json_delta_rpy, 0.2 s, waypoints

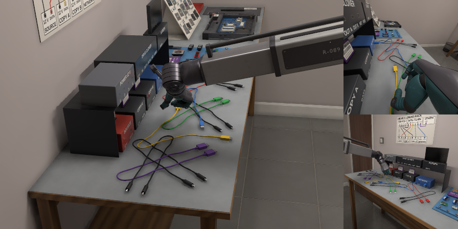R 752 8 63, 50 -11 -86, -35 -93 -9, 13, tips 17 25 104, 18 70 105, 6 36 87, -9 32 78, -19 32 71. Base. Camera 146 1331 777, 37 -81 -46, -92 -39 -4

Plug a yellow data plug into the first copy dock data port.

{"arm": {"position": {"x": 2.0, "y": -20.8, "z": -4.0}, "rotation": {"roll": -0.2, "pitch": 0.7, "yaw": -9.5}, "thumb": {"thumb_x": 0.0, "thumb_y": -0.6, "thumb_z": 0.8}, "index": {"index_x": -0.1, "index_y": 0.1, "index_z": -0.1}, "middle": {"middle_x": -0.1, "middle_y": 0.1, "middle_z": -0.3}, "ring": {"ring_x": 0.0, "ring_y": -0.1, "ring_z": -0.6}, "little": {"little_x": 0.4, "little_y": 0.2, "little_z": 0.6}}, "base": {"forward": -0.1, "left": 0.2, "turn_left": 0.0}}
